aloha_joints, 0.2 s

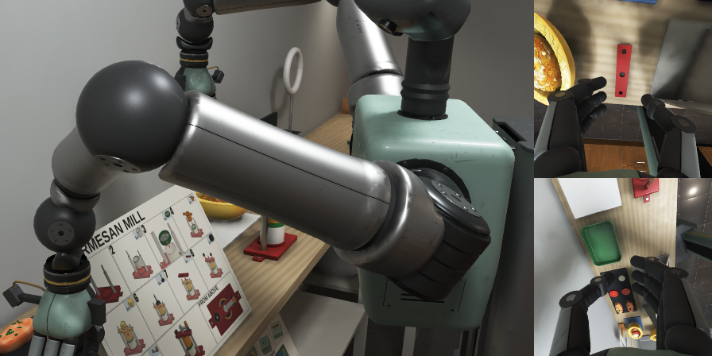R joints -11 137 5 97 -71 44 -41, 457 -499 320, 0 0 -100, -90 44 0, 24, tips 0 -22 144, 23 20 146, 0 20 146, -23 19 146. L joints 120 25 -127 107 -61 19 -118, 512 141 123, -1 1 -100, -29 -96 -1, 51, tips 0 36 145, 23 -32 147, 0 -32 147, -23 -32 147. Torso joints 753. Base. Camera 213 964 697, 5 -95 -30, -100 -7 5
[2.088, 0.431, -2.212, 1.868, -1.059, 0.334, -2.062, 0.40, 0.000, 0.036, 0.145, 0.023, -0.032, 0.147, 0.000, -0.032, 0.147, -0.023, -0.032, 0.147, -0.201, 2.393, 0.090, 1.696, -1.238, 0.769, -0.724, 0.19, 0.000, -0.022, 0.144, 0.023, 0.020, 0.146, 0.000, 0.020, 0.146, -0.023, 0.019, 0.146, 0.753, 0.000, 0.000, 0.000]

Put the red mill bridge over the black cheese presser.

[2.004, 0.426, -2.220, 1.850, -1.034, 0.257, -2.068, 0.40, 0.000, 0.035, 0.145, 0.023, -0.033, 0.147, 0.000, -0.033, 0.147, -0.023, -0.033, 0.147, -0.200, 2.391, 0.089, 1.697, -1.237, 0.767, -0.724, 0.19, 0.000, -0.021, 0.144, 0.023, 0.019, 0.146, 0.000, 0.020, 0.147, -0.023, 0.019, 0.146, 0.754, 0.000, 0.000, 0.000]
